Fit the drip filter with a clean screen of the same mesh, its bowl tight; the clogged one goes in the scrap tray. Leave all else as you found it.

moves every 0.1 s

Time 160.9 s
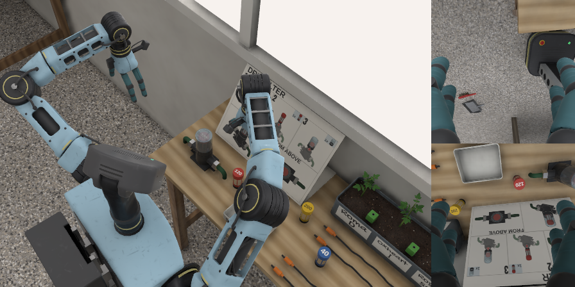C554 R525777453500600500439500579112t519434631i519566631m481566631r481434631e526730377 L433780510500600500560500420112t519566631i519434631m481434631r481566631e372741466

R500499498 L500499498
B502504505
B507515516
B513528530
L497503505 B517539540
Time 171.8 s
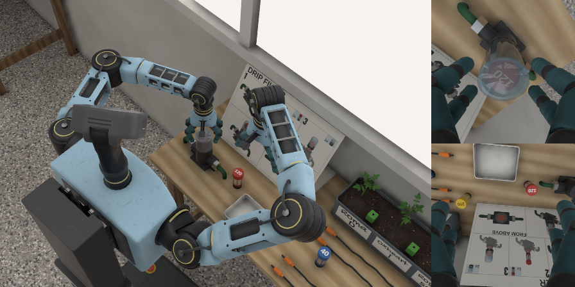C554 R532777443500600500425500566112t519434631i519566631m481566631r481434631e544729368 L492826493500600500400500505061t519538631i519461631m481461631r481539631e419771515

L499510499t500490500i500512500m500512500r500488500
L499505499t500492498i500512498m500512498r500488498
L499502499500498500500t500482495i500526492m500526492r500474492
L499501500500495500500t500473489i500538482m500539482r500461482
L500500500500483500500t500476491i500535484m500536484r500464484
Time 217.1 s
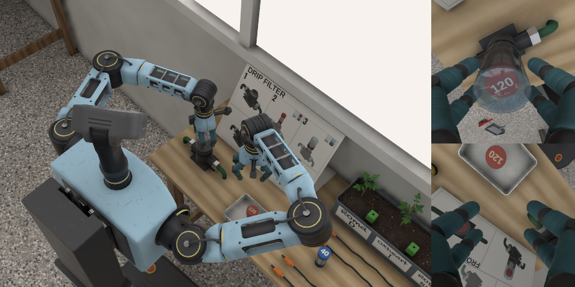C554 R529810447500600500400500508050t518467631i519533631m481533631r481467631e554748375 L492828493500600500538500408051t519534630i519467631m481466631r481534631e419771515

L499499499500429499500t500501501
L499500499500429500500
L499500499500428500500m500499500
L499500499500428500500
L499500500500428500500
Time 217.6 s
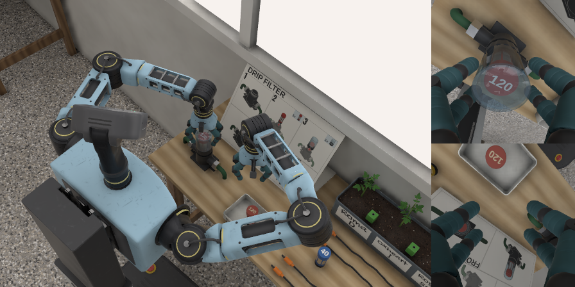C554 R529810447500600500400500508050t518467631i519533631m481533631r481467631e554748375 L492828493500600500600500494052t519535631i519466631m481466631r481534631e419772515

L499500500500428500500e501497500
L499499500500428500500
L499499499500428500500
L499499499500428500500
L499499499500428500500
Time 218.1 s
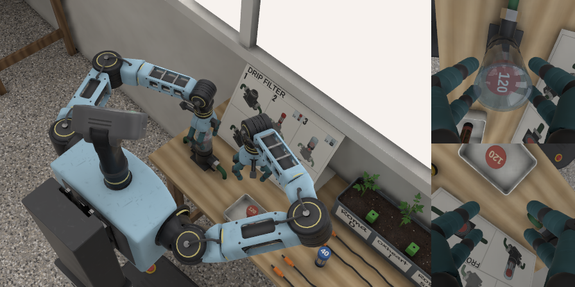C554 R529810447500600500400500508050t518467631i519533631m481533631r481467631e554749375 L492828493500600500558500581052t519535631i519466631m481466631r481534631e419772515

L499500499500428500500
L499500500500429500500
L499500500500429500500
L499499500500428500500
L499499499500441499500
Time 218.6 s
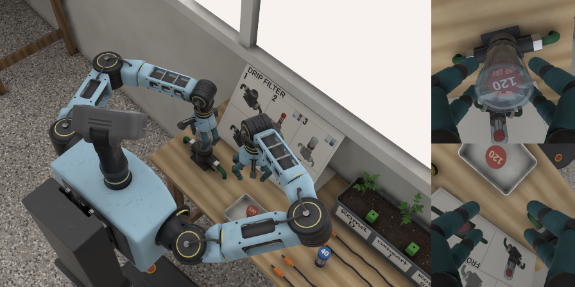C554 R529810447500600500400500508050t518467631i519533631m481533631r481467631e554749375 L492828493499600500443499582052t519535631i519466631m481466631r481534631e419773515

L499499499500465499500
hold
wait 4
L499500500
hold
L498500500
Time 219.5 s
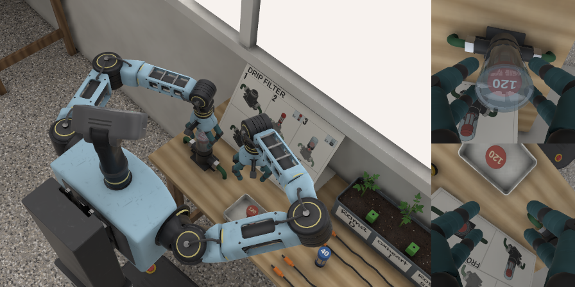C554 R529810447500600500400500508050t518467631i519533631m481533631r481467631e554749375 L492828493500600500421500561052t519535631i519466631m481466631r481534631e419773515

hold
hold
hold
L499499500500502500500t500495500i500505501m500505501r500495501
L499499500500505500500
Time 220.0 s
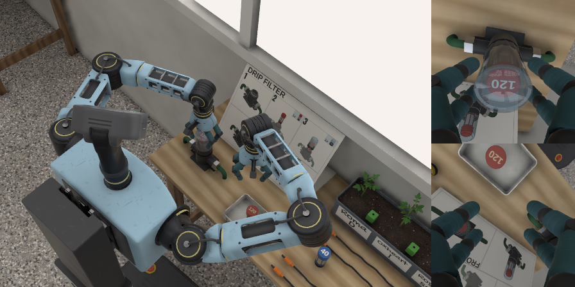C554 R529810447500600500400500508050t518467631i519533631m481533631r481467631e554749375 L492828493500600500421500561051t519534631i519467631m481466631r481533631e418773516

L499500500500516500500t500495500m500505500r500495500
L499500499500530500500t500495500i500501500m500505500r500495500
L499500499500548500500t500493498i500511497m500511497r500489497
L499500499500561500500t500485495i500526492m500524492r500475492e501495500
L499500499500569500500t500479492i500535486m500533486r500467486
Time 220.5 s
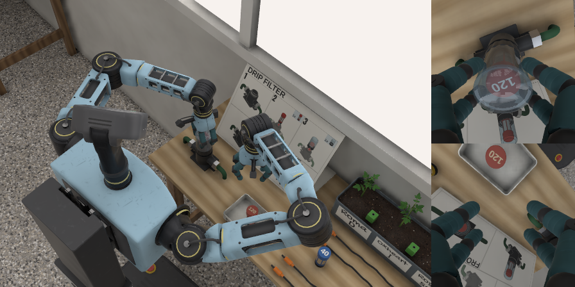C554 R529810447500600500400500508050t518467631i519533631m481533631r481467631e554749375 L492829493500600500473500596039t519527630i519472631m481472631r481527631e418773516

L499499499500571500500t499482494i500530489m500530489r500470489
L499499499500572500500t499484495i500527490m500527490r500473490
L499499499501572500500t499486496i500525491m500525492r500475491
L499499499501572500500t499487496i500524492m500523492r500476492
L499499499501572500500t499487497i500523493m500523493r500477493
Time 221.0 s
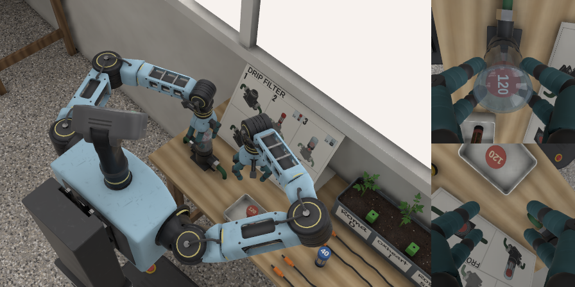C554 R529810447500600500400500508050t518467631i519533631m481533631r481467631e554749375 L492829493500600500575500566038t519527630i519472631m481473630r481527631e419772516

L499499500500572500500m500522493
L499499500500572500500
L499499500500572500500
L499499499500572500500i500522493r500478493
L499499499500572500500e500497500
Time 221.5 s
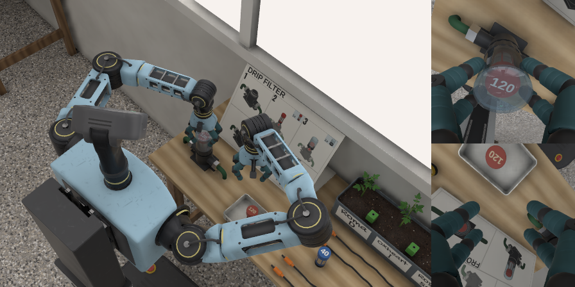C554 R529810447500600500400500508050t518467631i519533631m481533631r481467631e554749375 L492829493499600500592500461038t519527630i519472631m481473630r481527631e419772515

L499499500500572500500t500487497
L499499500500572499500
L499499499500572499500
L499499500500572500500
L500499500500572500500
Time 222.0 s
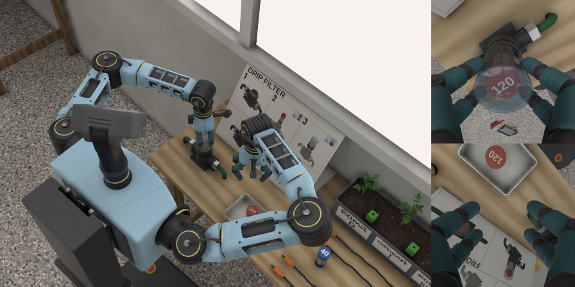C554 R529810447500600500400500508050t518467631i519533631m481533631r481467631e554748375 L492829493500600500504500400038t519527630i519473631m481473630r481527631e418772516

L500499499500572500500t499488497m500521494
L499499499500571500500
L499499499500572500500
L499499499500572500500
L499499499500572500500e501496500
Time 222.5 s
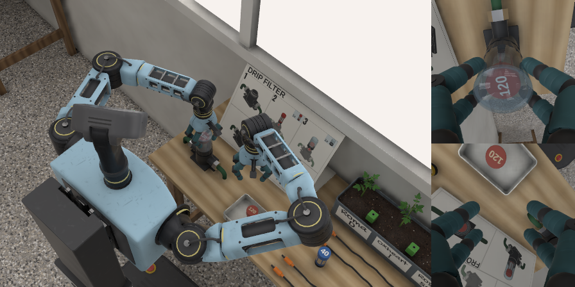C554 R529810447500600500400500508050t518467631i519533631m481533631r481467631e554748375 L492829493500600500418500443038t519527630i519472631m481473631r481527631e418772516

L499499499500568500500
L499499499500547500500
L499499499500523500500
hold
hold
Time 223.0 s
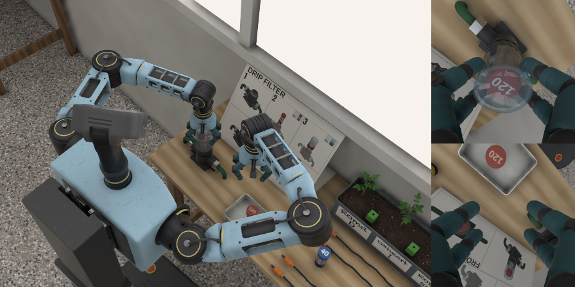C554 R529810447500600500400500508050t518467631i519533631m481533631r481467631e554748375 L492829493500600500400500504038t519527630i519472631m481473631r481527631e418771516

hold
L499498499500498500500t500491498i500516496m500516496r500484496
L499498499500495500500t500497499i500506499m500506499r500494499
L499499499500484500500t500501500i500499500m500499500r500501500
L499499499500470500500t500503500i500497500m500497500r500503500
L499499499500452500500t500505500i500495500m500495500r500505500
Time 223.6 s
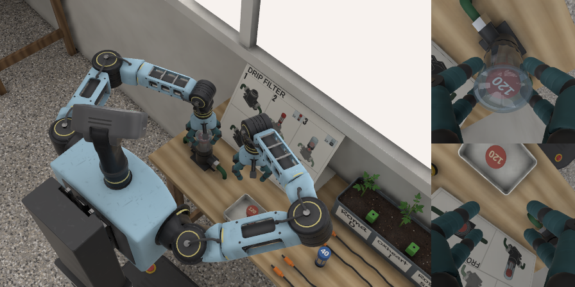C554 R529810447500600500400500508050t518467631i519533631m481533631r481467631e554748375 L492829493500600500401500486043t519529630i519470631m481470631r481529631e419771516

L500499500500439500500t499506500i500494500m500495500r500506500
L500499500500431500500t499504501i500495500m500496500r500506500
L499500500500429500500i500498500r500503500
L499500499500428499500m500499500r500501500
L499500499500428499500e500500500
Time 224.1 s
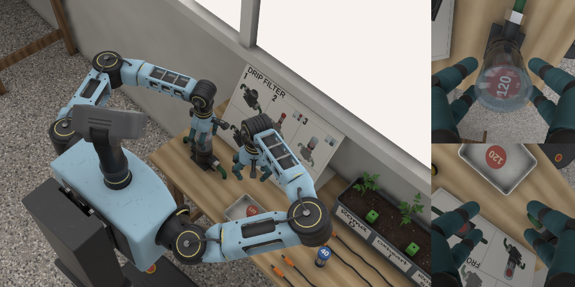C554 R529810447500600500400500508050t518467631i519533631m481533631r481467631e554748375 L492829493500600500461500408053t518535631i519465631m481466631r481535631e419772515

L499499499500428500500
L499499500500428500500
L499499499500428500500
L499500499500428500500
L499500499500428500500e501498500
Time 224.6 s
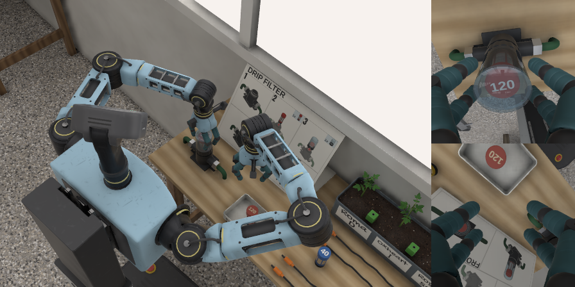C554 R529810447500600500400500508050t518467631i519533631m481533631r481467631e554748375 L492829493500600500566500425053t518535631i519465631m481466631r481535631e419772515

L499500500500428500500
L499499500501429500500
L499499500500429500500
L499499499500428500500
L499499499500428500500
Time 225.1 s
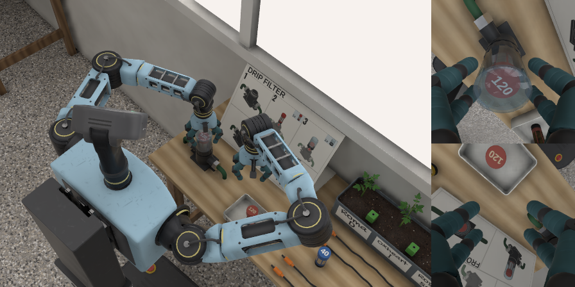C554 R529810447500600500400500508050t518467631i519533631m481533631r481467631e554749375 L492829493500600500596500527053t518535631i519465631m481466631r481535631e418772516

L499499499500428500500
L499500499500428500500
L499500499500428500500
L499500500500428500500
L499499500500428500500
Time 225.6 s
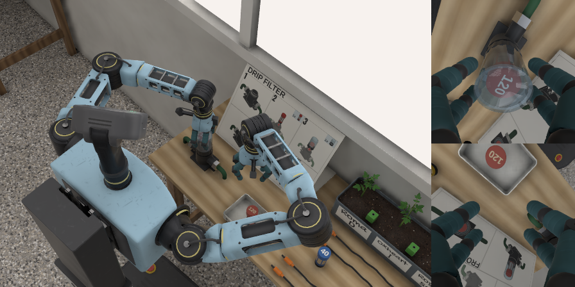C554 R529810447500600500400500508050t518467631i519533631m481533631r481467631e554749375 L492829493500600500528500596053t518535631i519465631m481466631r481535631e418773516

L499499500500428500500e500499500
L499499499500428500500
L499500499500433500500
L499500499500454500500
L499500500500477500500
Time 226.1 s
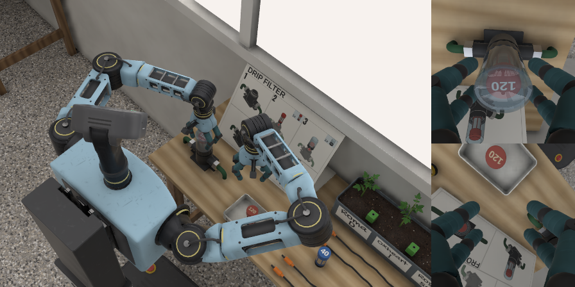C554 R529810447500600500400500508050t518467631i519533631m481533631r481467631e554748375 L492829493500600500425500566053t518535631i519465631m481466631r481535631e419773515

hold
hold
hold
L499499499500502500500t500495500i500505500m500505500r500495500
L500499499500505500500
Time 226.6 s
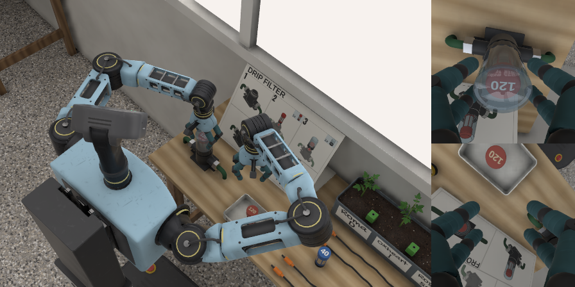C554 R529810447500600500400500508050t518467631i519533631m481533631r481467631e554748375 L492829493499600500421500562049t518532631i519467631m481467631r481533631e419773515

L500499499500517500500t500495500i500505500r500495500
L499500500500530499500t500495500i500505500m500505500r500495500
L499500500500548499500t500500499i500505500r500495500
L499500500500561500500t500490498i500515497m500515497r500485497
L500500499500569500500t500480494i500530490m500530490r500471490
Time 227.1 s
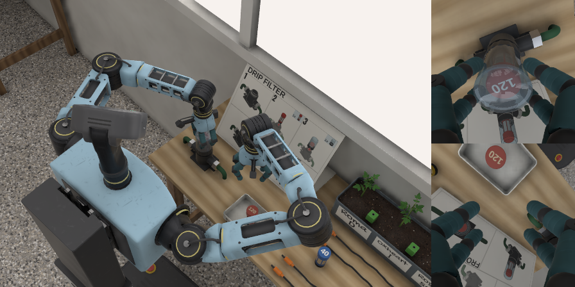C554 R529810447500600500400500508050t518467631i519533631m481533631r481467631e554748375 L492829493500600500463500593042t519529631i519471631m481471631r481529631e418773516

L499500499500571500500t500474491i500537484m500537484r500464484
L499499499500572500500t500478492i500533486m500533486r500468487e501496500
L499499499501572500500t499482494i500529489m500528489r500472490
L499499499501572500500t499484496i500526491m500525491r500475492
L499499499501572500500t499486496i500524492m500523492r500477493
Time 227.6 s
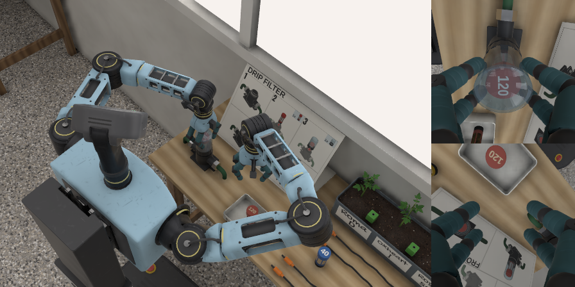C554 R529810447500600500400500508050t518467631i519533631m481533631r481467631e554748375 L492829493500600500568500574038t519527630i519473631m481473631r481528631e418772516

L499499500500572500500i500522492m500522493r500478493
L499499500500572500500t499487496i500522493m500521493r500479493
L499499499500572500500t499487497i500521494r500479494
L499499499500572499500m500521494r500480494
L499499499500572499500i500522493r500479494
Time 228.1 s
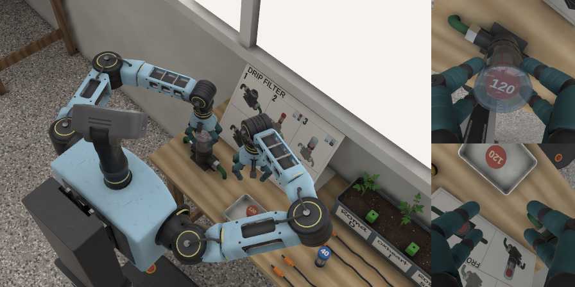C554 R529810447500600500400500508050t518467631i519533631m481533631r481467631e554748375 L492830493500600500592500460039t519528630i519472631m481472631r481528631e419772515

L499499499500572500500
L499499499500572500500e501495500
L499499499500572500500
L499499499500572499500
L499499500500572500500
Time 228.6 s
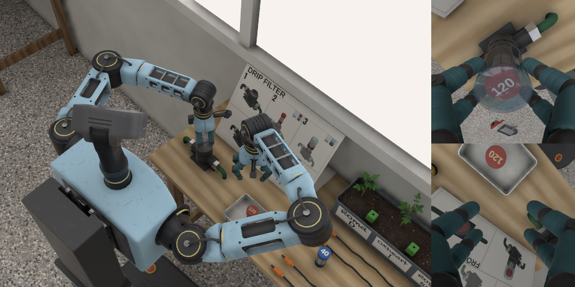C554 R529810447500600500400500508050t518467631i519533631m481533631r481467631e554748375 L492830493500600500504500400039t519528630i519472631m481472631r481528631e419771516

L499499500500571500500
L499499499500571500500
L499499499500572500500
L499499500500572500500
L499499500500572500500
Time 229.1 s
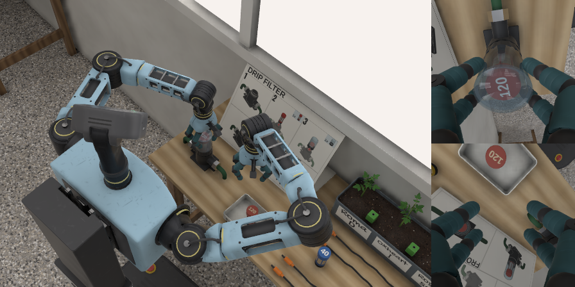C554 R529810447500600500400500508050t518467631i519533631m481533631r481467631e554748375 L492830493500600500412500453039t519528630i519472631m481472631r481528631e419772516

L499499499500568500500
L499499499500547500500
L499499500500523500500
L499499500500507500500
hold
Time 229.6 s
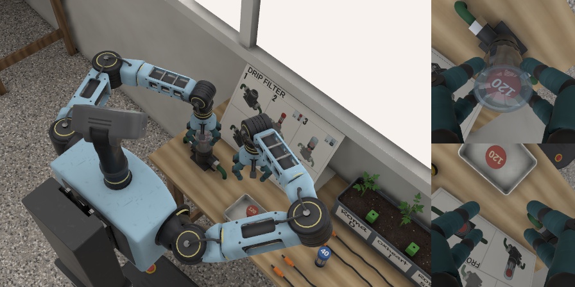C554 R529810447500600500400500508050t518467631i519533631m481533631r481467631e554748375 L492830493500600500400500504039t519528630i519472631m481472631r481528631e418772516

hold
L499499499500498500500t500490498i500516496m500516496r500484496
L499499499500495500500t500497499i500506499m500506499r500495499
L499499500500483500500t500501500i500499500m500499500r500501500
L499499500500470500500t500503500i500497500m500497500r500503500
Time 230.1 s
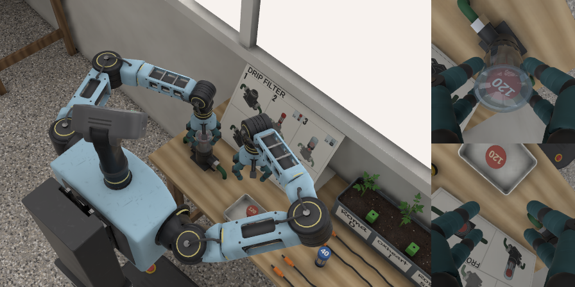C554 R529810447500600500400500508050t518467631i519533631m481533631r481467631e554748375 L492830493500600500400500491042t519529631i519471631m481471631r481529631e418772516

L499499499500456500500t500505500i500495500m500495500r500505500e501496500
L499499499500446500500t500505500i500494500m500495500r500506500
L499500499500441500500r500504500
L499500500500439500500i500498500
L499500500500438499500m500499500
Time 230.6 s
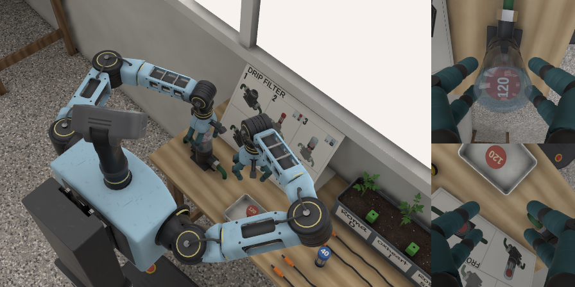C554 R529810447500600500400500508050t518467631i519533631m481533631r481467631e554748375 L492830493500600500434500425053t519534631i519465631m481466631r481534631e419771515

L499499500500438499500
L499499499500439500500
L499499499500439500500
L499500499500439500500
L499500499500438500500
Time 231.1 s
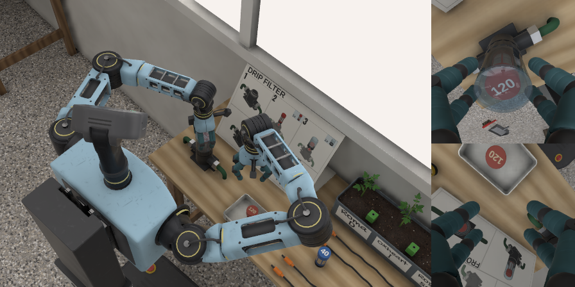C554 R529810447500600500400500508050t518467631i519533631m481533631r481467631e554748375 L492830493500600500533500406053t519535631i519465631m481466631r481535631e419772515

L499500499500438500500
L499499500500438500500
L499499500500439500500e500499500
L499499500501442500500
L499500499501460500500
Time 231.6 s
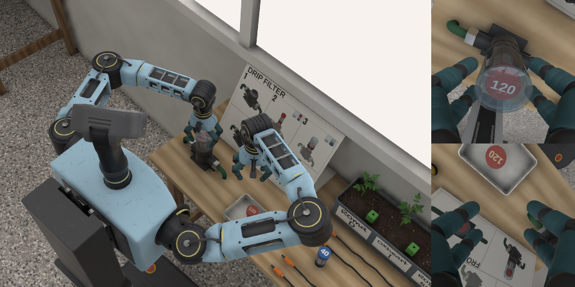C554 R529810447500600500400500508050t518467631i519533631m481533631r481467631e554748375 L492830493500600500593500463053t519535631i519465631m481466631r481535631e418772516

hold
L500499499500494500500
hold
hold
L499500500500502500500t500494500i500506500m500506500r500494500
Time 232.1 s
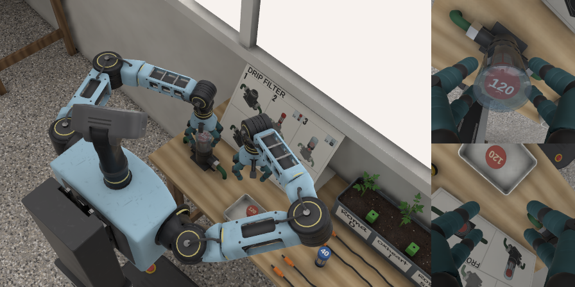C554 R529810447500600500400500508050t518467631i519533631m481533631r481467631e554748375 L492830493500600500598500480053t519534631i519466631m481466631r481534631e419772515

L499500500500506499500t500497500i500505499m500505499r500495499
L499500499500517500500t500487498i500520496m500520496r500480496
L499499499500530500500t500496500i500505500m500501500r500495500
L499499499500547500500t500499500m500503500
L499499499500560500500t499488497i500521494m500521494r500479494
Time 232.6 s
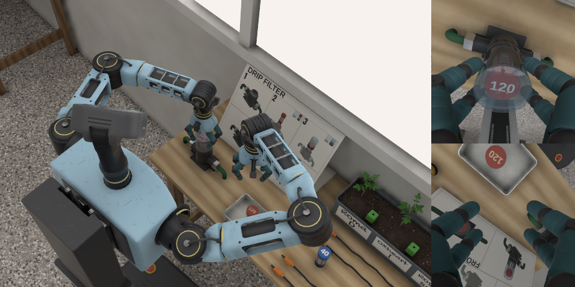C554 R529810447500600500400500508050t518467631i519533631m481533631r481467631e554748375 L492830493500600500580500441042t519529631i519471631m481470631r481529631e419772515

L499500500500567500500t499476492i500538484m500538484r500463484
L499500500500570500500t500471488i500545476m500545477r500456477
L499499499500570500500t500472489i500543477m500543478
L499499499500570500500t499473490i500541478m500541479r500458478
L499499499500570500500t499475491i500540480m500540480r500459480e501495500
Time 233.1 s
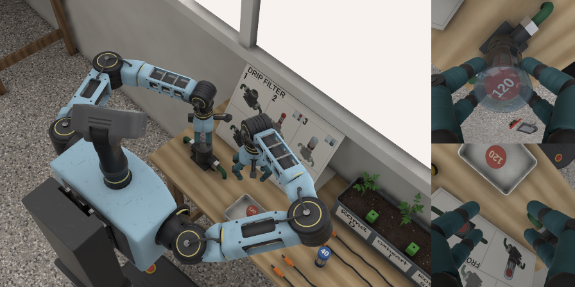C554 R529810447500600500400500508050t518467631i519533631m481533631r481467631e554748375 L492830493499600500485500401037t519526630i519473631m481473631r481527630e419772515

L499499499500571500500m500539481r500460481
L499499499499571500500i500539481r500461481
L499499499499568500500t499476491m500538481
L499499499499557500500m500538482
L499499499500543500500i500538481
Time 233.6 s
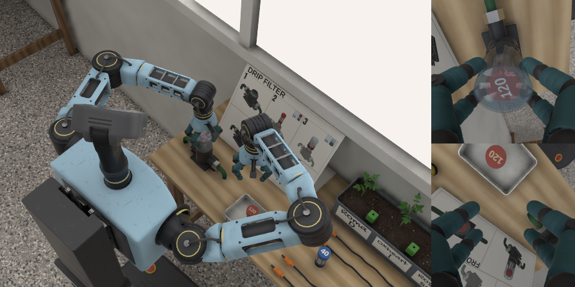C554 R529810447500600500400500508050t518467631i519533631m481533631r481467631e554748375 L492830493500600500409500460037t519527630i519473631m481473631r481527631e419771516

L499499499500525500500
hold
hold
hold
hold
L499499499500518500500
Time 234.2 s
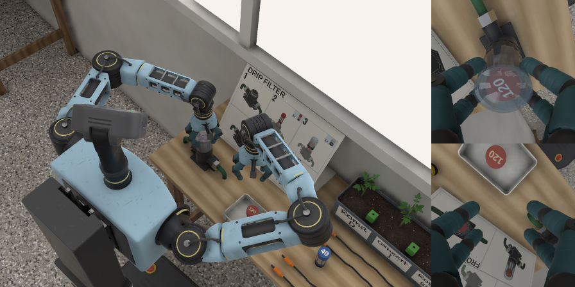C554 R529810447500600500400500508050t518467631i519533631m481533631r481467631e554748375 L492830493500600500404500473037t519527630i519473631m481473631r481527631e419771516

L499499499500532500500
L499499499500529500500
L499499499
L499499500500509500500t497480493i500538482m500536483
Lt496481494i501536484m501535484r501463484
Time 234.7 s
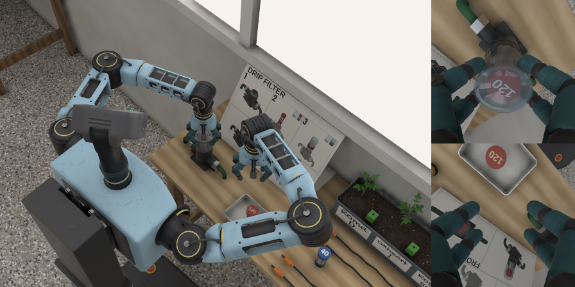C554 R529810447500600500400500508050t518467631i519533631m481533631r481467631e554748375 L492830493500600500400500499034t522524629i519473630m481474631r481528631e419772516

Lt496482494i501535484m501534485r501464484
Lt498486496i501527490m501526490r501472490
Lt499495499i500510498m500509498r500490498
L499498500t500501500i500499500m500499500r500501500
Lt499503500i500497500m500497500r500503500
L498496499500504500500t499505500i500495500m500495500r500504500
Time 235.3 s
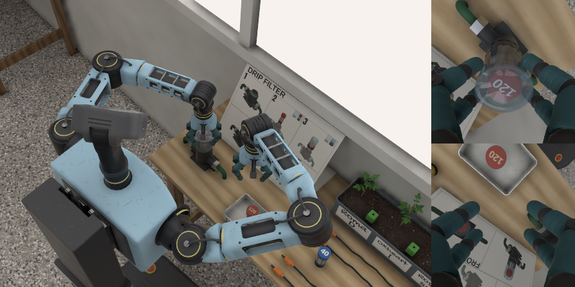C554 R529810447500600500400500508050t518467631i519533631m481533631r481467631e554748375 L492830493500600500400500502041t523527630i519471631m481471631r481531631e419771515

L498490500500501500500t498518501i500483500m500482500r500516500
L499481500500498500500t497522500i500482500m500478499r500516500
L499468500500495500500t497515500i500487500m500485500r500512500
L497457501500492500500t498505500i500495500m500495500r500505500
L487452506500490500500r500501500
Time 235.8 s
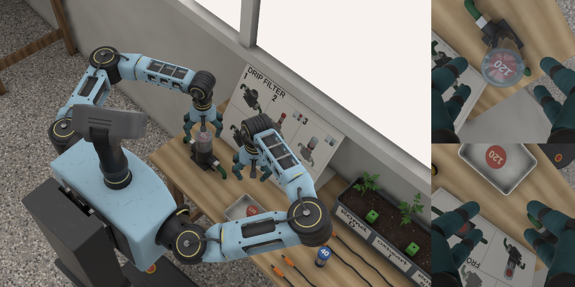C554 R529810447500600500400500508050t518467631i519533631m481533631r481467631e554748375 L491817494500600500400500496076t519547631i519454631m481453631r481546631e418767516

L477453512500489500500t499499501
L469461517500489500500
L466469519500490501500
L470479517500492501500
L478485512500495501500e480494501
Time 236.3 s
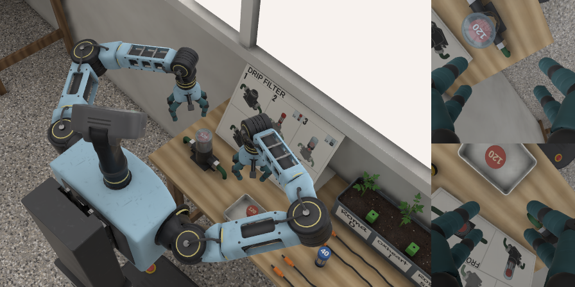C554 R528810447500600500400500508050t518467631i519533631m481533631r481467631e554748375 L479803501501600500402501481076t519546631i519454631m481454631r481546631e406762517

L487492506500497501500e489495500
hold
hold
hold
hold
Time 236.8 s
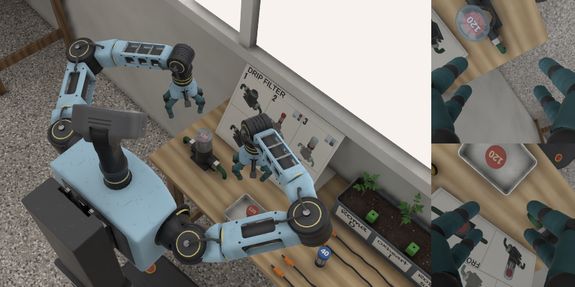C554 R529810447500600500400500508050t518467631i519533631m481533631r481467631e554748375 L477801502500600500402500479076t519546631i519454631m481454631r481546631e403760517

hold
hold
hold
hold
hold
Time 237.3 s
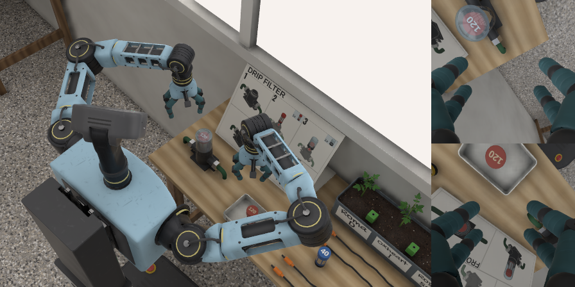C554 R529810447500600500400500508050t518467631i519533631m481533631r481467631e554748375 L477801502500600500402500479076t519546631i519454631m481454631r481546631e403760517

done
